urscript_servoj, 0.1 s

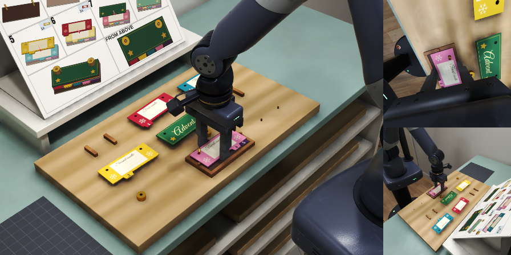R joints -28 35 107 0 37 107, 386 174 52, 1 0 -100, 98 20 1, 49. Torso joints 539. Camera -330 701 843, 64 -43 -64, -57 -82 -2
servoj([-0.4913, 0.6104, 1.8709, -0.0078, 0.6514, 1.8628])
rq_move(141)
set_torso([0.539])

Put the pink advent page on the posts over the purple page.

servoj([-0.4907, 0.6114, 1.8715, -0.0086, 0.6507, 1.8627])
rq_move(116)
